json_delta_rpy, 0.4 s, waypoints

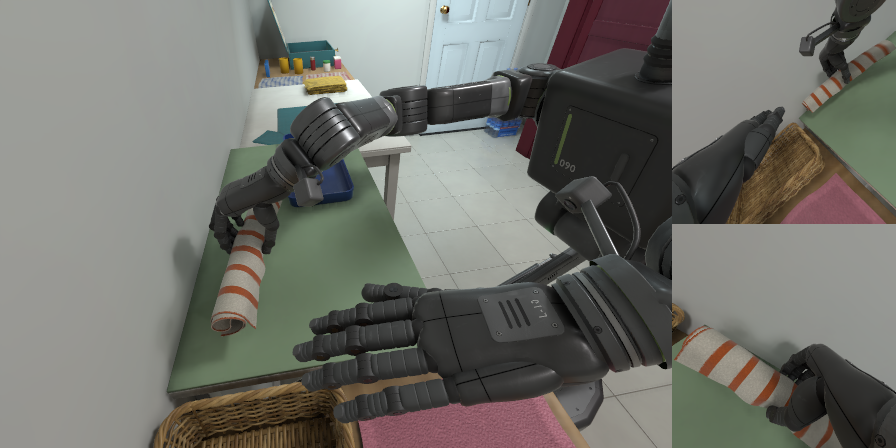R 753 -30 935, 20 -4 -98, 96 -21 21, 39, tips 16 14 125, 21 68 126, 3 67 126, -13 67 122, -28 61 110. L 603 248 982, 29 -10 -95, -90 30 -31, 30, tips 56 -104 74, 27 -144 97, 4 -154 102, -18 -144 98, -40 -123 85. Base. Camera 695 354 1264, -19 -75 -64, -96 28 -5

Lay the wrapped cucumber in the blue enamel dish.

{"right": {"position": {"x": -43.5, "y": -79.0, "z": 23.8}, "rotation": {"roll": 0.0, "pitch": 0.0, "yaw": 1.3}, "grip": 0.25, "thumb": {"thumb_x": 0.7, "thumb_y": 22.5, "thumb_z": -3.9}, "index": {"index_x": -0.8, "index_y": -12.0, "index_z": -3.2}, "middle": {"middle_x": 0.4, "middle_y": -5.2, "middle_z": -1.7}, "ring": {"ring_x": 0.0, "ring_y": -2.0, "ring_z": -1.0}, "little": {"little_x": 0.2, "little_y": 0.1, "little_z": -0.1}}, "left": {"position": {"x": 0.0, "y": -0.6, "z": 0.1}, "thumb": {"thumb_x": 0.3, "thumb_y": 0.0, "thumb_z": 0.0}, "index": {"index_x": -0.1, "index_y": 0.6, "index_z": 0.0}, "ring": {"ring_x": 0.0, "ring_y": -0.6, "ring_z": -0.6}, "little": {"little_x": -0.1, "little_y": 0.1, "little_z": 0.1}}}
